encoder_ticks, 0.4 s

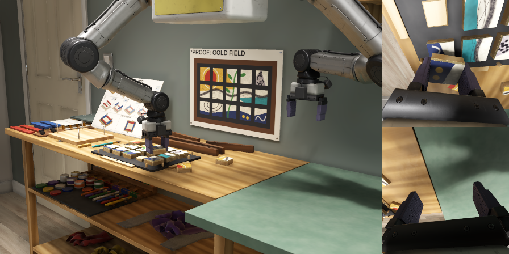R joints 22 44 -65 127 38 -93 70, 290 -171 218, 0 0 -100, 0 -100 0, 94. L joints -51 16 -3 116 9 -64 83, 56 290 67, 0 0 -100, 95 -30 0, 50. Torso joints 683. Base. Camera -960 -847 446, 71 68 -19, 69 -72 0
2298,2544,1307,3487,2476,987,2846,94,1469,2232,2017,3369,2152,1319,2994,50,683,0,0,2048

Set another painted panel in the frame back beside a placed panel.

2298,2545,1308,3489,2477,985,2846,94,1462,2245,2134,3319,2265,1349,3046,40,682,0,0,2048
